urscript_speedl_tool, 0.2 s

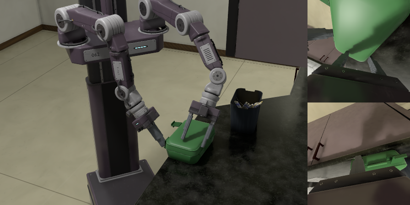R 7 948 1316, 55 76 -33, 51 0 86, 0. L 123 895 1254, -39 80 -46, 90 22 -39, 71. Camera 979, -2 50 87, 100 3 0

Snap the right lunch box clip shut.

speedl(in_tool([-0.051, 0.069, -0.149, 0.00, 0.01, 0.00]), a=5) # right
rq_move(248) # right
speedl(in_tool([0.008, 0.029, -0.144, 0.04, 0.37, -0.01]), a=5) # left
rq_move(75) # left
